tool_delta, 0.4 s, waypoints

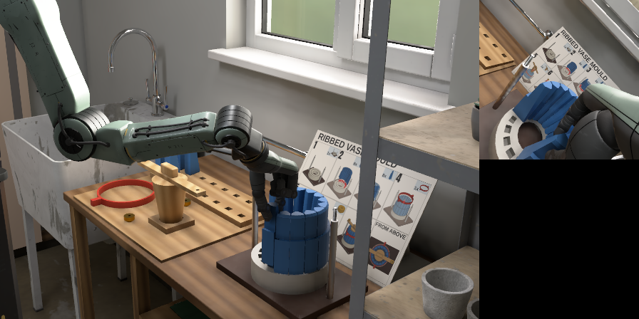R 79 601 1275, 10 99 -4, 66 -4 75, 10, tips 20 34 148, 21 74 150, 8 54 76, -13 51 68. Camera 814, 0 35 94, 100 0 0

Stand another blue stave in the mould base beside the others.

R500500506499500502490t503520495i503480493m500500500r500500500
